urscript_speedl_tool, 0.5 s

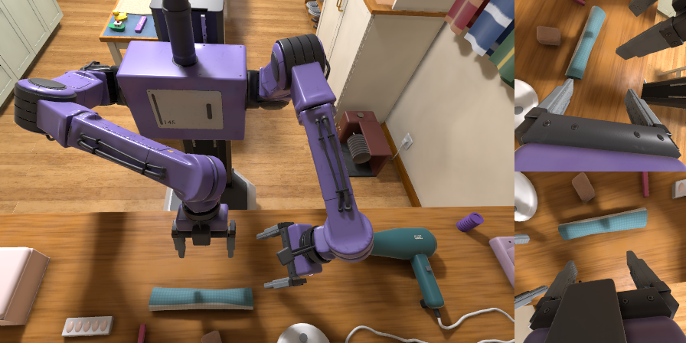R -73 601 207, 1 97 -26, -100 0 -3, 94. L 63 613 192, -59 81 4, -17 -17 97, 94. Base. Camera 740, 5 82 57, 100 -6 0

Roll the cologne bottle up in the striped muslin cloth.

halt
